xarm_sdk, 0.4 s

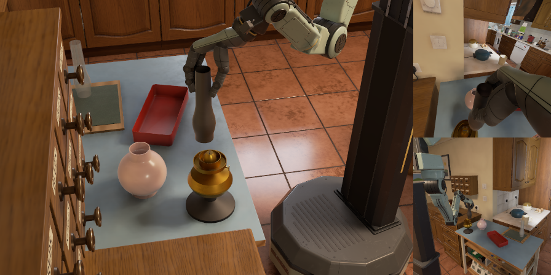R 690 167 1190, 34 27 -90, 61 -79 0, 33, tips 20 27 149, 28 79 150, 5 79 150, -16 73 146. Base. Camera 1162 1243 1964, -32 -71 -62, -91 42 -1
arm.set_servo_cartesian([690.0, 167.4, 1189.7, -179.9, -25.7, 37.7])
arm.set_gripper_position(243)
arm.move_thumb(19.9, 27.1, 148.8)
arm.move_index(27.6, 78.8, 150.2)
arm.move_middle(5.4, 79.4, 150.3)
arm.move_ring(-16.0, 73.1, 145.8)
base.move(0.0, 0.0, 0.0)

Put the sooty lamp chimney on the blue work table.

arm.set_servo_cartesian([671.9, 86.9, 1143.8, -179.8, -25.7, 34.4])
arm.set_gripper_position(134)
arm.move_thumb(20.5, 37.7, 146.9)
arm.move_index(26.5, 72.9, 148.1)
arm.move_middle(5.7, 74.5, 148.4)
